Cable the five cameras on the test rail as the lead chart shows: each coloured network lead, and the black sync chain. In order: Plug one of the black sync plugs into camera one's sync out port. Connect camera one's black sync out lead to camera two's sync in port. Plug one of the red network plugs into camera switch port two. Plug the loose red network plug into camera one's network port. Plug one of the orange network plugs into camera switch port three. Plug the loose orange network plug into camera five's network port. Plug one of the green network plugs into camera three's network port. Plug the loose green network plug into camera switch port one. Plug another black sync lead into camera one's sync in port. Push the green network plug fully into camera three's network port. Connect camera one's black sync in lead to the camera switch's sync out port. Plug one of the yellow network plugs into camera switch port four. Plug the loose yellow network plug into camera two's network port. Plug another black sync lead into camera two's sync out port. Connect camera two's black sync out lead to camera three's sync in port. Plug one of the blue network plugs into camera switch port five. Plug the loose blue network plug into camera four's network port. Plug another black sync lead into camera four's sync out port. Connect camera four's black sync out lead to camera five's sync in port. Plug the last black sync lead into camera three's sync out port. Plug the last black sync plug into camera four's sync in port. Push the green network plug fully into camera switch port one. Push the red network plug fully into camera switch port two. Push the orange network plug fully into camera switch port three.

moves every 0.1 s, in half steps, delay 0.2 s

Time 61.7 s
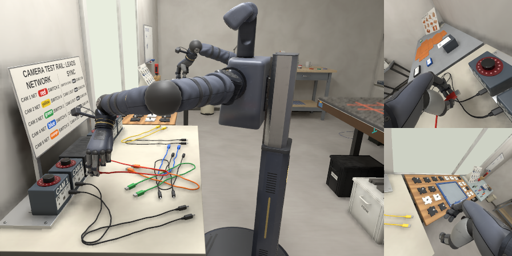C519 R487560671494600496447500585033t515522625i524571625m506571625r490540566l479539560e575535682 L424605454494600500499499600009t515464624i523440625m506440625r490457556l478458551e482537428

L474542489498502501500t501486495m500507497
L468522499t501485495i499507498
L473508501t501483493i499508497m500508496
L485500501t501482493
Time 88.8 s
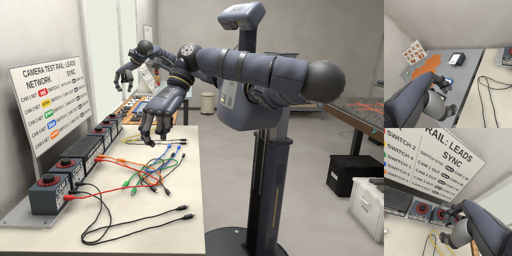C519 R421560586498600493404500529033t515522625i524571625m506571625r490540566l479539560e480535652 L479560417495600504559500580034t515478624i524428625m507429625r490460566l478461559e570522401

R503544460500512500500
R503558446500528500500
R504562444500544500500
R505562443500554500500
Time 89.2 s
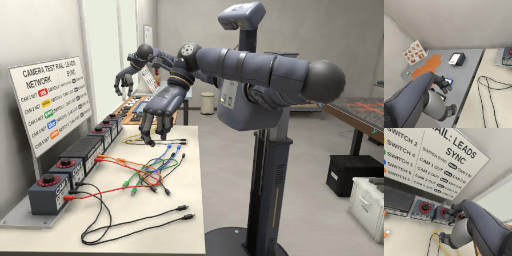C519 R421566581498600493406500535033t515522625i524571625m506571625r490540566l479539560e478536650 L479560417495600504559500580034t515478624i524428625m507429625r490460566l478461559e570522401

R506558447500558500500e438494420
R505554450500558500500e446476418
R504552452500560500500e453468412
R504552452500560500500e458468405
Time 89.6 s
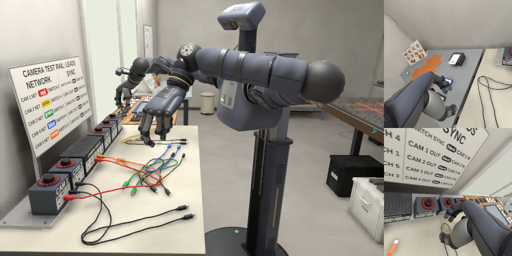C519 R422579569495600495428500569033t515522625i524571625m506571625r490540566l479539560e464537634 L478560416495600504559500580034t515478624i524428625m507429625r490460566l478461559e570522401

R504550452500560500500e465472405
R505550454500562500500e472476406
R505550454500562500500e478478405
R504550452500560500500e485482404
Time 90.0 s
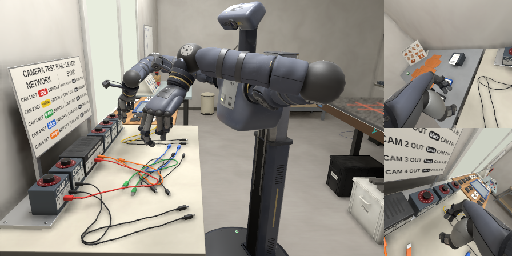C519 R423591559494600498465500594033t515522625i524571625m506571625r490540566l479539560e455530615 L479560416495600504559500580034t515478624i524428625m507429625r490460566l478461559e570522401

R504550452500558500500e489494408
R504554452498558501500e491516416
R504560452498556501500
R502562458499550498500
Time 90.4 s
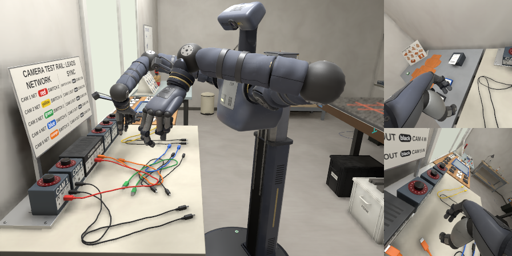C519 R424602549493600501509499600033t515522625i524571625m506571625r490540566l479539560e452527594 L479560416495600504559500580034t515478624i524428625m507429625r490460566l478461559e570522401

R502562465499542498500
R502562478498528501500
R502558492498514501500
R500544500
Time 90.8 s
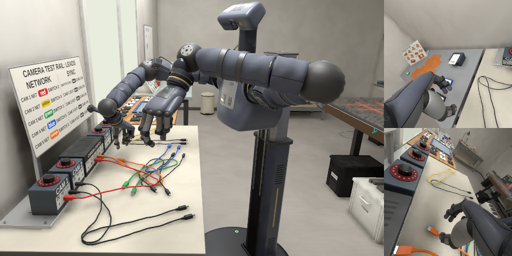C519 R425615540494600503543499590033t515522625i524571625m506571625r490540566l479539560e451538580 L478560416495600504559500580034t515478624i524428625m507429625r490460566l478461559e570522401

R501530502
R501516502
hold
hold
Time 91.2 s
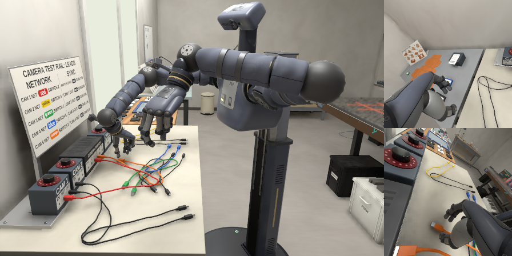C519 R425624540494600503547500588033t515522625i524571625m506571625r490540566l479539560e451544577 L478560417495600505559500580034t515478624i524428625m507429625r490460566l478461559e570522401

R495478491500496500500t500505500i500497500m500496500
R489458483500488500500i500496500m500495500
R488456482500470500500t500505500i500496500
R491466484501452502500t500504499i500499500m500498499
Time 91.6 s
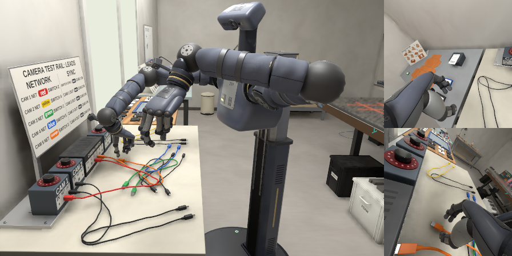C519 R424621539494600503544500590030t515524625i524569625m506569625r490540566l479539560e451544577 L478560417495600505559500580034t515478624i524428625m507429625r490460566l478461559e570522401

R490472485501448502500t500510497i500496499m500496498r500501498l500500498
R485478485500454500500t499500500i500499500m501500500r500501500l499500500
R477486483500468500500t500498501m500501501
R471490479500482500500m500502501r500500501l500500501
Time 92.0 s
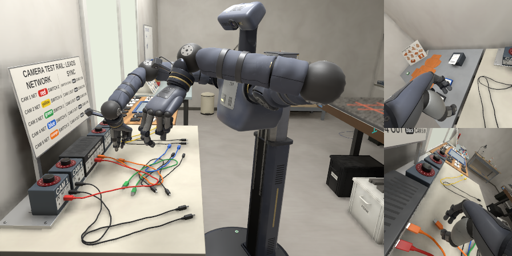C519 R422614535493600501513500599018t515532623i524565625m506564624r490540565l479539559e451537576 L479560416495600505559500580034t515478624i524428625m507429625r490460566l478461559e570522401

R472494481
R479498486500498500500t500499500
R489500492
hold
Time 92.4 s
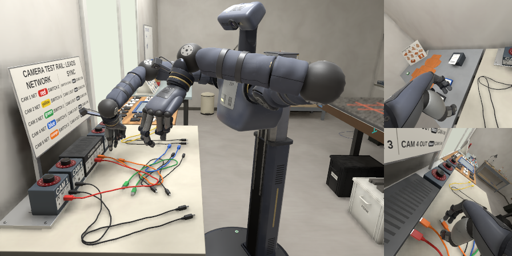C519 R416612531493600500501500600023t515528625i524566625m506566625r490540566l478539559e452536572 L479560416495600505559500580034t515478624i524428625m507429625r490460566l478461559e570522401

hold
hold
R473508501t500501500i500501500
R449518502t500505499i500499500m500498500r500500499
R452526503t500501500m500499500r500499500
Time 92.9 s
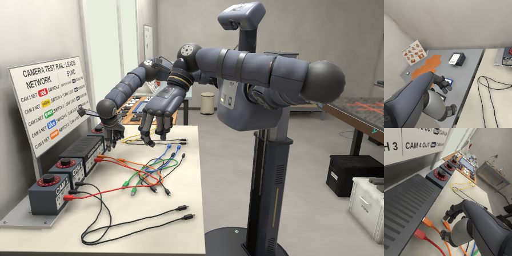C519 R415612531493600500501500600023t515528624i524566625m506566625r490540566l479539559e452537571 L479560416495600505559500580034t515478624i524428625m507429625r490460566l478461559e570522401

R469530501t500504499m500498500r500500499
R484530500t500498500m501500500r500500501
R494528501m500501500
R498520501m500501500
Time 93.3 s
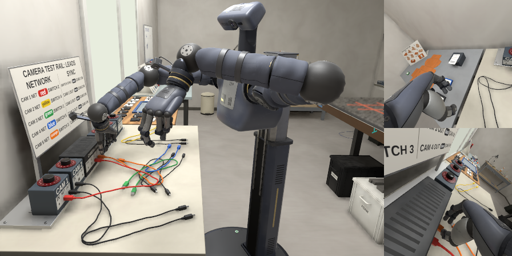C519 R406617531493600500501500600019t515530624i524565625m506565625r490540566l479539559e453542565 L478560416495600505559500580034t515478624i524428625m507429625r490460566l478461559e570522401

R498512501
hold
hold
hold
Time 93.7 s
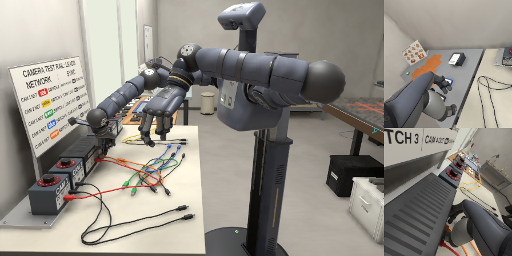C519 R405622531493600500501500600021t515529624i524565625m506565625r490540566l479539560e454546564 L479560416495600505559500580034t515478624i524428625m507429625r490460566l478461559e570522401

hold
Rt500503500i500497500m500496500
Rt500504500i500496500m500495500
Ri500496500
Rt500499500i500496500m500495500
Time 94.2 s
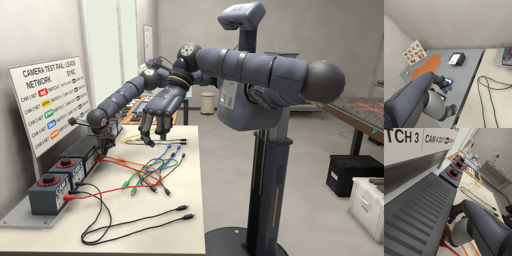C519 R405622531493600500501500600019t515530624i524564625m506563625r490540566l479539560e454546564 L479560416495600505559500580034t515478624i524428625m507429625r490460566l478461559e570522401

Ri500496500m500495500
Ri500496500m500495500
Ri500495500m500495500
Rt501507499i499497499m500497499r500500499
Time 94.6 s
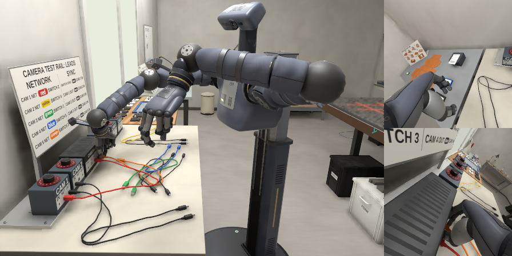C519 R405622531493600500501500600014t515530624i524559625m506558625r490540566l479539560e454546564 L479560416495600505559500580034t515478624i524428625m507429625r490460566l478461559e570522401

Rt502521493i498491496m499491495r500500497l500500498
R501502497t504534486i497485493m499485491l501500497
Rt504537483i497483492m499483490r500500497
Rt504536483i497482492m498482490r500500497l501501497
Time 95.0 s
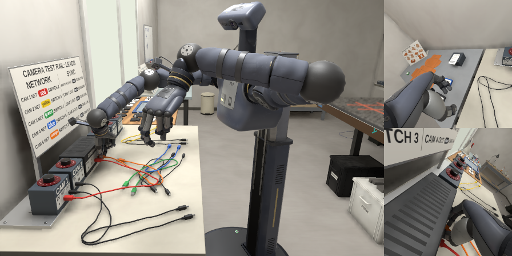C519 R405622531493600500501500600010t515532624i523557625m506556625r490540565l478539559e454546564 L479560416495600505559500580034t515478624i524428625m507429625r490460566l478461559e570522401

Rr500500497
Rr500500497l501501498
R499500498r500500497l500500498
hold
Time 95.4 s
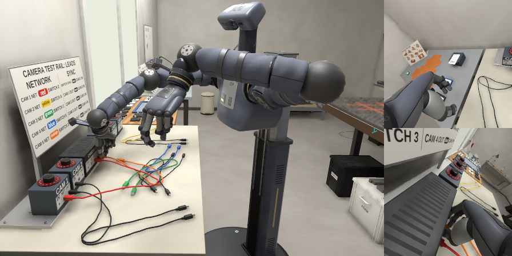C519 R405622531493600500501500600008t516532624i527556625m504555625r490540561l479540555e454546564 L479560417495600505559500580034t515478624i524428625m507429625r490460566l478461559e570522401

Ri493482492r500501497l500500498
R494500497
R489500497500502500500
R487502498i497481491r499501499l500501499
R483502498501502502500
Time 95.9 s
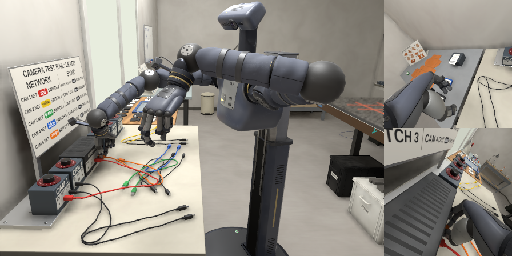C519 R405622531493600500501500600008t515533624i523557625m504555625r490541558l479540553e454546563 L479560417495600504559500580034t515478624i524428625m507429625r490460566l478461559e570522401

R480502497
R475504495499502503500m501481489r500501499l500501499
R475504495
R475504495
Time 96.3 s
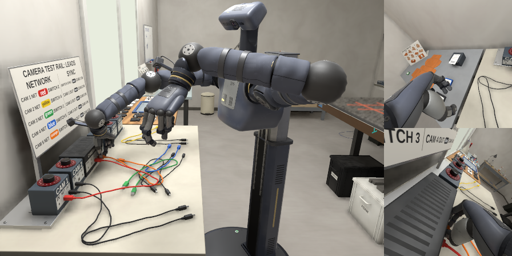C519 R404622531494600501503499600008t513533624i524557625m504556625r490542557l478541552e455548561 L479560417494600504559500580034t515478624i524428625m507429625r490460566l478461559e570522401

R478504494 L494504497
hold
hold
hold
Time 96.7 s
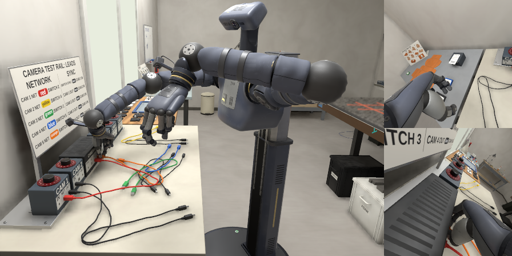C519 R404622531494600501504499600008t512534623i524557625m504557625r490542556l478542551e456549559 L480560417494600504559500580034t515478624i524428625m507429625r490460566l478461559e570522401

R492502498t504519493i498490496m501490495
R500498500t500499500i500499500m500499500
R502494499t499499500i500501500m500501500
R502486499t499497500i500502500m499502500
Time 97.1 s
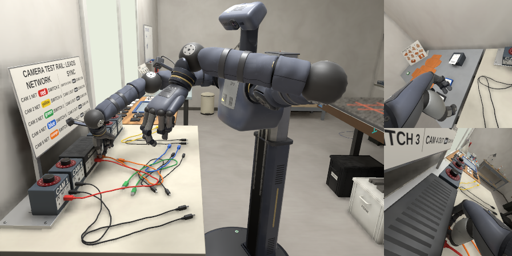C519 R404622531493600501504499600009t512533623i524558625m505557626r490542556l478542551e455548560 L479560417494600504559500580034t515478624i524428625m507429625r490460566l478461559e570522401

R503476501t499497499i500503499m499503499 L501498502
R507464501t501493500i500508499m500509499r500499502l500499501 L501498502
R521454500t502491501i499512500m501512500r500497503l501497503
R535448502500502500500t503493501i499509500r500499506l500499504
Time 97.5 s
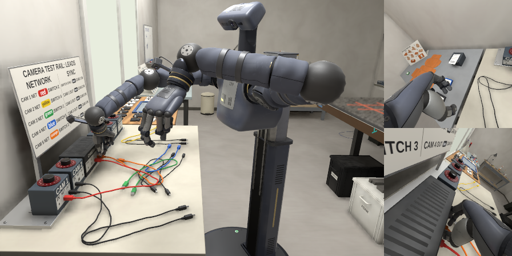C519 R404618531493600501504500600015t512530623i524561625m504560625r490542556l478542551e454545563 L479560416495600505559500580034t515478624i524428625m507429625r490460566l478461559e570522401

R557456508499512498500m502505500r500499504l500499503
R572472516499524498500i500501500r500500503l500501504
R570496528500538500500r500500502l501499504e493484538
R556516536502548499500r500500502l501499504e496492531
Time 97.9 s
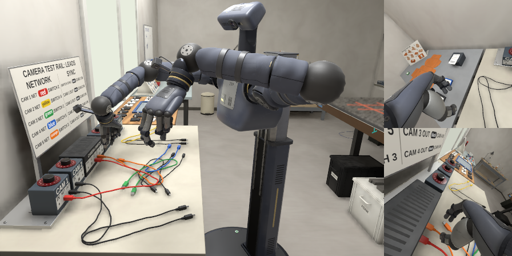C519 R414609532493600501509500600034t514522624i524571625m506571626r490540561l478540555e452537570 L479560416495600505559499580034t515478624i524428625m507429625r490460566l478461559e570522401

R536536533501546497500r500500502e497508520
R520548524499538498500r500500502e497522511
R508554514499524498500r500500502
R501550506r500500502
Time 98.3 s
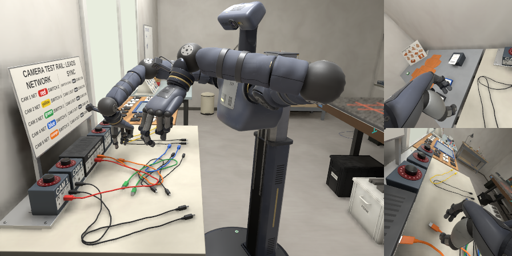C519 R424613538493600503540500592035t514522624i524571625m506572625r490540564l479539559e451535576 L479560417495600505559500580034t515478624i524428625m507429625r490460566l478461559e570522401

R501540502500502500500
R500528500
R502514499500500500500 L502500499
hold
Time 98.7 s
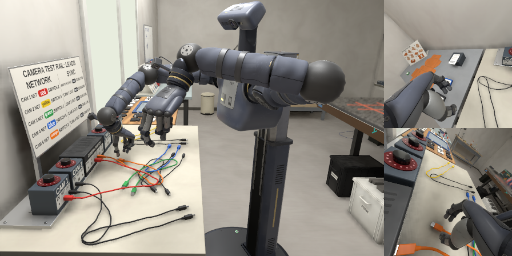C519 R425623540493600503547500588035t514522624i524571625m506572625r490540566l479539559e451541576 L478560417495600505559500580034t515478624i524428625m507429625r490460566l478461559e570522401

hold
R500500500
R498502501t501504500i500497500m500496500
R497514504500494500500i500496500m500495500 L498500501
R498524505500490500500i500496500m500495500
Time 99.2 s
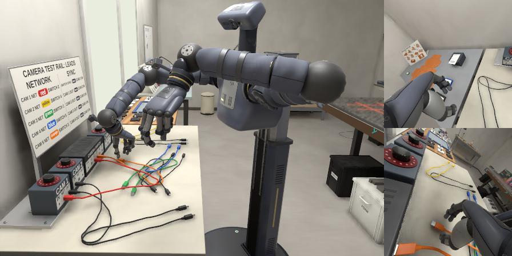C519 R425624540493600503547500588034t514522624i524571625m506572625r490540566l479539559e451542576 L479560416495600505559500580034t515478624i524428625m507429625r490460566l478461559e570522401

R500530504t500503500i500496500m500496500
R499530503500498500500t500503500
R498522501t500501500i500499500m500498499
R500512500t501510498i499495499m500494498r500500498l500501499
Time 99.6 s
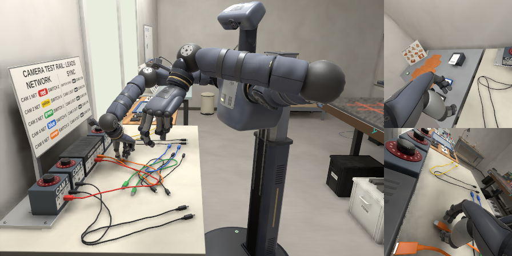C519 R424629540494600503543500590025t515526624i524566625m506566625r490540566l479539559e451545575 L478560416495600505559500580034t515478624i524428625m507429625r490460566l478461559e570522401

Rt500502500i500499500m500499500r500501500l500501500
Rt500508498i499496499m500496499r500501498l500500499
R500502500t499496501i500502500m500504501r500500501l500500501
Ri500502501m500504502
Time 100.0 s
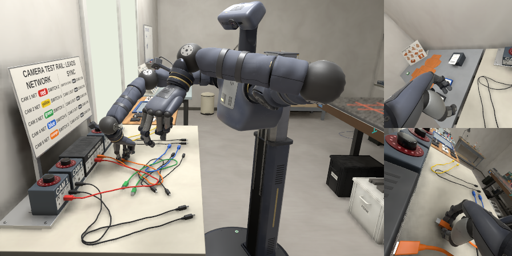C519 R424631540494600503542500591015t516532623i523563625m506561624r490540565l479540559e452547574 L479560416495600505559500580034t515478624i524428625m507429625r490460566l478461559e570522401

Rm500505502
Rt500496501m500505502
Rt500504500i500495500m500498501
Rm500497501
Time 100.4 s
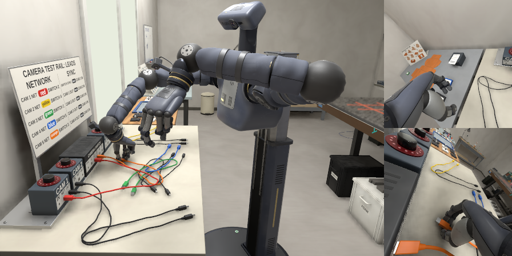C519 R424631540493600503542500591019t515529624i523564625m506563624r490540566l478539560e452547574 L479560416495600505559500580034t515478624i524428625m507429625r490460566l478461559e570522401

Rt500505500i500494500
Rt500504501m500497501
Rt501509497i499495498m500497498r500500499l501500499
R499504498t502521492i498490496m500492496r500500497l501500497 L500500500
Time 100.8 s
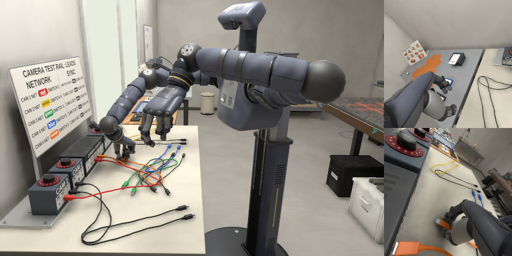C519 R425631540494600503542500591013t515532624i523560626m506561625r490540566l478539560e452547574 L479560417495600504559500580034t515478624i524428625m507429625r490460566l478461559e570522401

R499494498t503523490i498489495m499491495
R500472500t502518493i499490496m499493497r500500497
R499444503500498500500t502519493i499488496m499491497r500500497l500500498
R500416509500496500500t502517494i499489496l500500498
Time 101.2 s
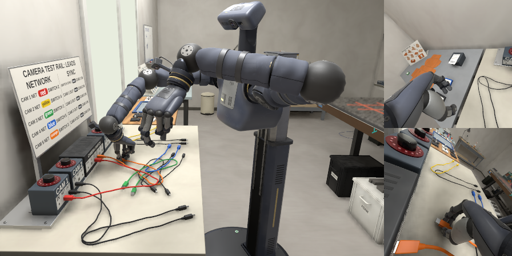C519 R424630540493600503542500591009t515536623i523559625m506560624r490540563l479540557e452546574 L479560416495600505559499580034t515478624i524428625m507429625r490460566l478461559e570522401

R502402524500492500500t502513496i498491498m500493498r500500497l500500498
R503400553500490500500t502514495r500500497l501501498
R504412580499488498500t502515495i498491497m500493497l501501498
R503428598499488498500r500501497l500501498e514438597
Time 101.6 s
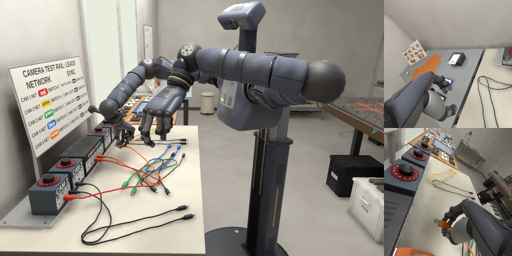C519 R424612544493600503538500592009t515535624i524559626m505559625r490540560l479540555e451536581 L479560416495600505559499580034t515478624i524428625m507429625r490460566l478461559e570522401

R503448612502488499500
R505466618502486499500t501513496i498492498m500494498l500501498
R506480622502484499500t501512496i498493497r499501499
R505488622502484499500m500495498l500501499
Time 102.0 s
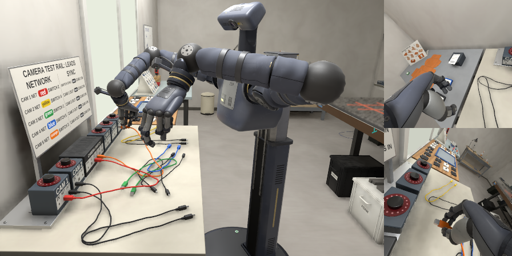C519 R425598565493600502529500596008t515535624i524558625m506559625r490541557l479541552e453523602 L479560417495600505559499580034t515478624i524428625m507429625r490460566l478461559e570522401

R506496624502486499500t501511497i499493498m500496498r499502499
R506502624500486500500t501510497i499494498
R505508622500486500500t501507498i499495499m501498499e562512598
R506514622502486499500e567516591
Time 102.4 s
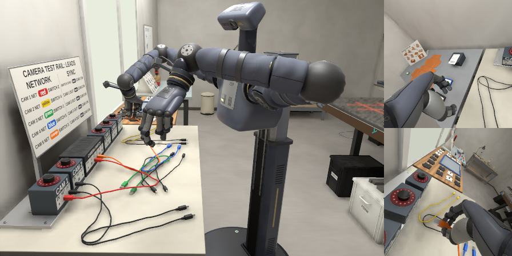C519 R426596592493600501518500598009t515535624i524559626m506559625r490542556l478542551e462521626 L479560417495600505559499580034t515478624i524428625m507429625r490460566l478461559e570522401

R506528617502486499500t500506498e570538587
R505544611503486501500t499507498e568566579
R502558601503488501500i499495498e562570564
R496564586501492502500t499508498e548550542
